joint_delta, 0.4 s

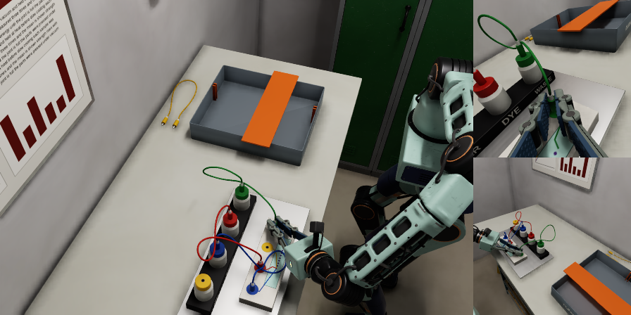R joints -97 72 -34 81 -24 71 134, 355 369 67, 66 -63 -40, -69 -72 0, 11. Torso joints 380. Base. Camera 218 1067 1105, 22 -63 -74, -94 -33 0

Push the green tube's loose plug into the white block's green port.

R539530513427538549497489 T499 B500500500
